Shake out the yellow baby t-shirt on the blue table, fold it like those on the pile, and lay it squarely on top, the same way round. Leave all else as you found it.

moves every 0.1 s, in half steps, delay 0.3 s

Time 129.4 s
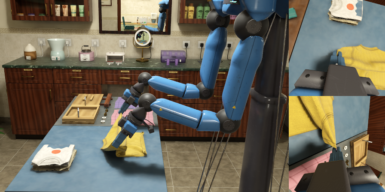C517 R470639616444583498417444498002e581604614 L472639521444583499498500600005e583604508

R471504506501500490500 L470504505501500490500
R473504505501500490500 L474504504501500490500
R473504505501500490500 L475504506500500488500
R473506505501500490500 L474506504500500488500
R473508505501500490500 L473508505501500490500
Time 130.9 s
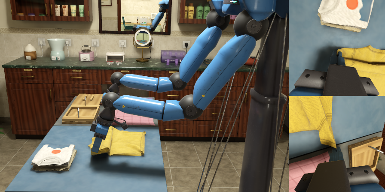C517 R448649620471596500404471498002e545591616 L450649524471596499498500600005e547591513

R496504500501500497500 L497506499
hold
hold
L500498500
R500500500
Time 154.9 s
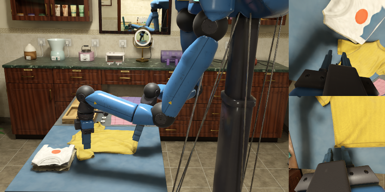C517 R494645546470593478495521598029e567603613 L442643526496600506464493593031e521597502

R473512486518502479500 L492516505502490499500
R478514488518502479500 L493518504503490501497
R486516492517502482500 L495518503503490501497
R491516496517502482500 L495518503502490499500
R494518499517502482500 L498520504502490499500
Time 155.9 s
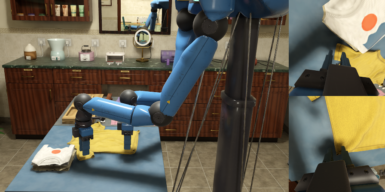C517 R485653542500600506501494600029e544603592 L439653528496600507449492586028e519596503

R513520501 L500520500
R512512500 L500514500
L500508500
hold
hold
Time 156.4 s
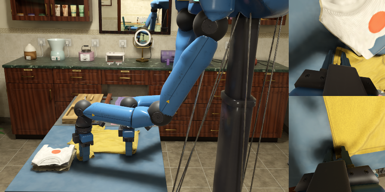C517 R488660542500600507501493600029e546604593 L439659528496600508448491585028e519596503

hold
R501500502500500500494 L498500501500500500495
R500500504500500500488 L498500504500500500489
R501500506 L498500504
R500500504500500500482 L499500506500502500483
R500500504 L499500506
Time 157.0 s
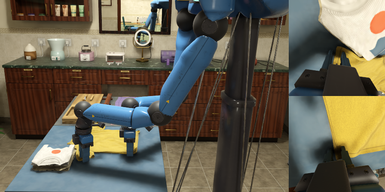C517 R488660543500600507501493600029e546604593 L439660528496600507448491585028e518595503

R499500506500500500495 L498500504500500500496
R499500506 L498500504
R500500504500502500495 L496500505500500500495
R501500506 L496500505
L498502504
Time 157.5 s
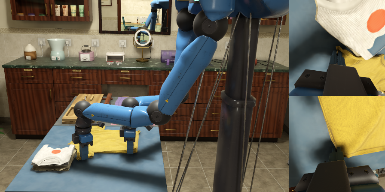C517 R488660544500600507500493600004e547604594 L438660530496600508449491585005e518595504

hold
hold
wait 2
R499500503
hold
hold
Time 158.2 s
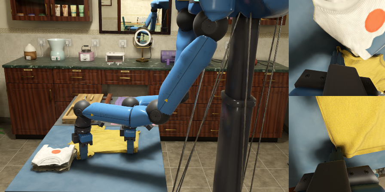C517 R488660545500600507501493600002e547604594 L438660530496600507449492586003e517595504

hold
R500496500497500499500 L499492503501504502500
R500492500496500500500 L500480504501510502500
R501488502496500500500 L501466506499516503500
R499484503494500501500 L502458511498520504500
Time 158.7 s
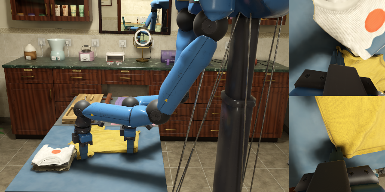C517 R488659545500600507501493600002e547604595 L438659530495600508450491586003e517595504

R500482504493500500500 L503458517498520504500
R501482506493500500500 L504458521498520504500
R501484509494500501500 L501462525498522504500
R499486510494502501500 L500464531497522502500
R500486512494502499500 L498468534498520501500
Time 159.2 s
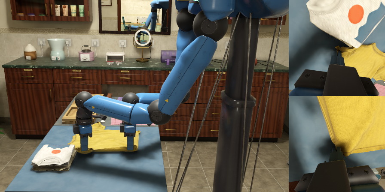C517 R489655546500600501501499600002e549604597 L438649534493600507466491594003e518595505

R500488512494500499500 L497472537499520503500
R500490514493500500500 L498476539498520504500
R500492514 L498480542498520504500
R501492513496500500500 L500484545497520502500
R501494516494500501500 L501488544497520502500
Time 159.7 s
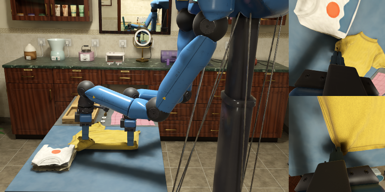C517 R488652549500600495502505600002e552604599 L438641543492599506485493599003e516593510

R501496516493502500500 L501492544497520502500
R502498515493502500500 L503498546499520503500
R501500516496500500500 L501502547499520503500
R501502516496500500500 L501504547497520502500
R501504513493500500500 L503508546497520502500
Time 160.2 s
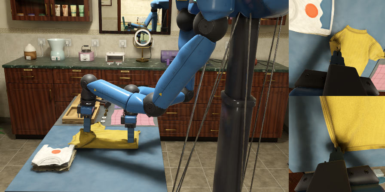C517 R489651553500599489503511599002e556604602 L438638556491599505504495600002e514590516

R500504514493500500500 L501512544497520502500
R500506514494500501500 L502516541497520502500
R502508515496502500500 L501522539497520502500
R501508513494502499500 L502528537497522502500
R500510512493500500500 L502530534495522503500
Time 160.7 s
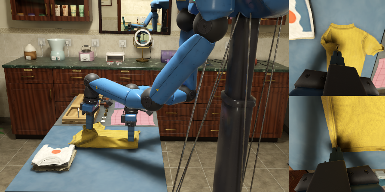C517 R489652558500599484503516599002e559604604 L438641568490599504523499597002e511587522

R501514509493500500500 L502532529495522503500
R501514509494502501500 L500536523497522502500
R500514507494502501500 L500540519497522502500
R500514504493500500500 L501540513496522500500
R501512502494500499500 L501534509496518500500
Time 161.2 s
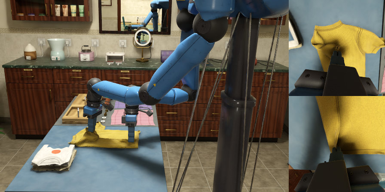C517 R489655561500598478504522597002e563604604 L439650577489599502543503590002e509583528

R500510500496500500500 L500526504498512501500
R500506500 L501512502498506501500
hold
hold
hold
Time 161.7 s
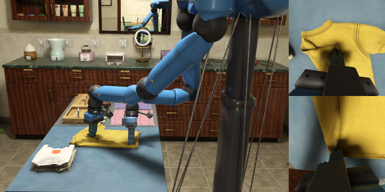C517 R489658561499596473504527596002e564604605 L439658579488599500555506583002e507579532

hold
hold
R500500500500500500512 L499502498500500500512
hold
L500500500
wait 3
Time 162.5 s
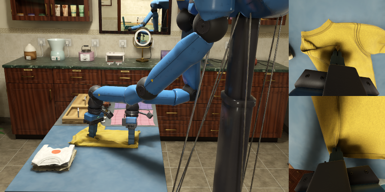C517 R489658561499596474504526596011e564604605 L439658579488599500555507583002e507579532

hold
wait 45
R500496504 L502496503
R501490509 L504490507
R501490513 L509488511
R502494518 L511494514
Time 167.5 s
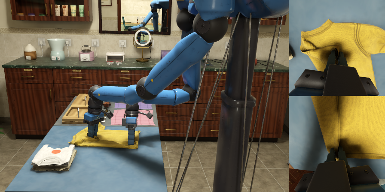C517 R489658562499596474504526596014e564604605 L439658579488599500555507583014e507579532

R501502516 L510504515
R500510512 L506512510
R500512507 L503512505
hold
R500492500 L500492500
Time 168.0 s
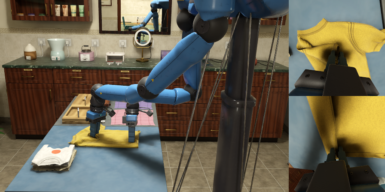C517 R489657566499596473504527596014e566604604 L441658582488599500555507583014e508579533

R500478500 L500476500
R500460500 L500458500
R502442499 L500442500
R501448497 L500448500
R500474500 L502476499
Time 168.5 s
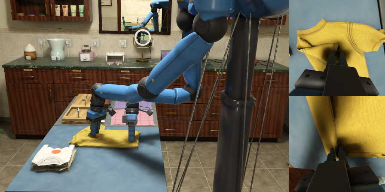C517 R489654566499596474504526596014e566604604 L441654583488599500555507583014e509580533

L502496499
hold
hold
hold
L494498490502496499500
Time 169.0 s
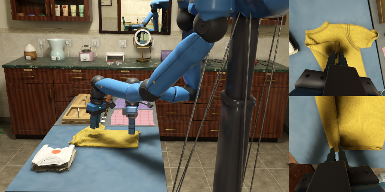C517 R489647566499596474504526596014e565604604 L441647583488599500555507583014e510581532

L485498479502490499500
L476498465504482500500
L471496457506478499500
L470498455505478497500
L470498455506478499500
L468502452504482500500
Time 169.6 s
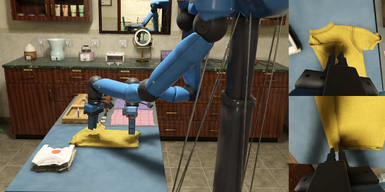C517 R489647566499596473504527596014e565604604 L438647577489599501546504588014e508582528

L465506451502490499500
L469512458
L477520467
L489534479
L496544490
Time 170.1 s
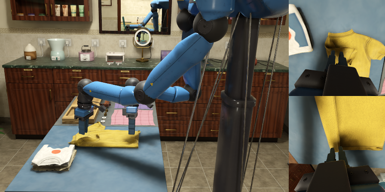C517 R489647566499596474504526596014e565604604 L428647564490599503533500595014e503581523

L501542497
L500534500
L500520500
hold
L502502499
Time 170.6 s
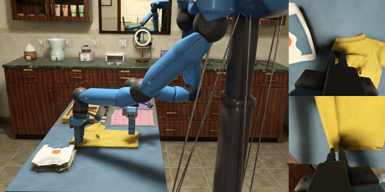C517 R489647566499596474504526596014e565604604 L426657560490599503533500594014e500578523

hold
hold
hold
L502486499500498500500
L502472499
L504464502502502499500
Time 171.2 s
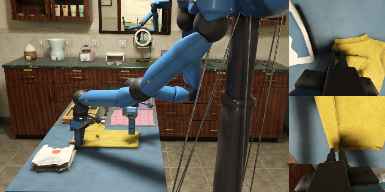C517 R489647566499596474504526596014e565604604 L426659560490599503533500594015e500578523

L508462505501504497500
L514470515501512494500
L523482526503522489500
R500500500 L533488534501526487500
L537492540503524489500
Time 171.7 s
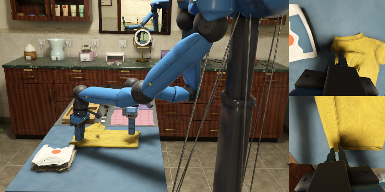C517 R489647566499596474504526596014e565604604 L427651561491600504534499594014e502581522

L541496543503522489500
L542500540502520492500
L541508538501512494500
L537518536
L529530531
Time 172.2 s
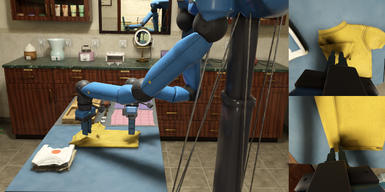C517 R489647566499596474504526596014e565604604 L437649571503600507554493584014e503579526

L519538523
L510536515
L505530508
L502518503
hold
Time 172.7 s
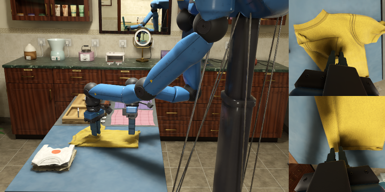C517 R489647566499596474504526596014e565604604 L445656580505600507557492582014e505578530

hold
hold
L501482502
L501462502
R500500500503496501500 L500450500500494500500
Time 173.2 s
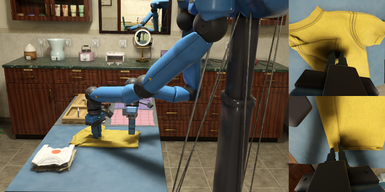C517 R489647566499596474504526596014e565604604 L445659580505600507557492582015e504577531

R500498500504492500503 L501450497498486501503
R498496501506486501500 L500456496496478500500
R497494502508484502506 L495462496494472501506
R493490504508482502500 L494466494494468501500
R492488505508482502504 L493470493493468500508
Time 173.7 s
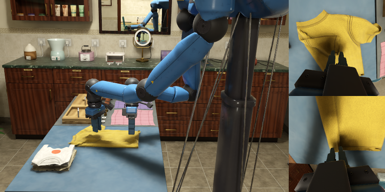C517 R489647566501597476498524597014e563604604 L445647580503600506548493587014e507581529

R488486507508482502500 L491474489493470500500
R488482507510482501503 L490474487494470501503
R485480507510482501500 L486478485492470503500
R484478508508482502500 L485482483492470503500
R480476510508482502500 L485486483494468501500
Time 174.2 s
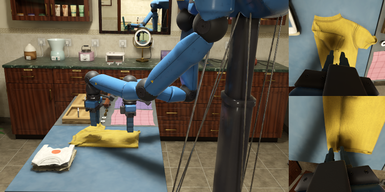C517 R486643568502599485481515597025e558604602 L443639578501600501520499598025e507580530

R480476510507484500504 L484492482494470501504
R487484506506490501500 L486494485494476501500
R494494501503496501500 L490496487496482500500
hold
R500498500 L499500498
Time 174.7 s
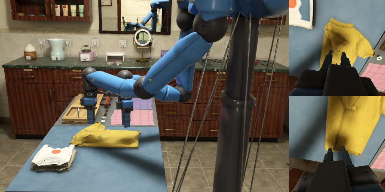C517 R482637570503600492467508594029e552604600 L439636573500600494493506600029e504578530

hold
hold
B500500499
B500500491
B500500475
B500500459
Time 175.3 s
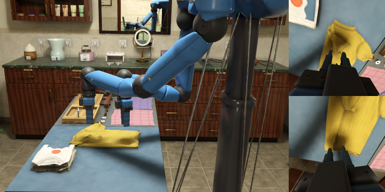C517 R481637570503600492467508594029e551604600 L438636572501600494489506599029e503577530

B500500447
B500500439
R501500502 B500500435
B500500437
B500500446
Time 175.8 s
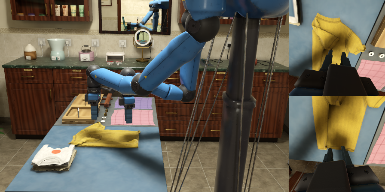C517 R486637585501600492482508598029e560604603 L444636594500600494506506600029e501577542

B500500458
B500500473
hold
hold
hold
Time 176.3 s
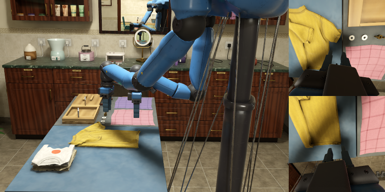C517 R495637601500600492500508600029e570604605 L455636618498600494524507597029e502577556

hold
hold
hold
R500502500 L500502500
R500512500e500514500 L500512500e500514500
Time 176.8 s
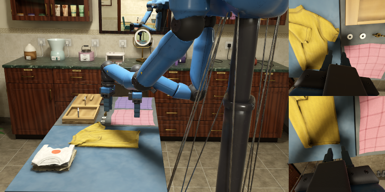C517 R495637601500600492501508600029e570604605 L455636618498600494524506597029e502577556

R500528500e500530500 L500528500e500530500
R500540500e500540500 L500540500e500540500
R500544500e500542500 L500544500e500542500
R500538500e500542500 L500536500e500542500
R502522499e500528500 L500522500e500528500
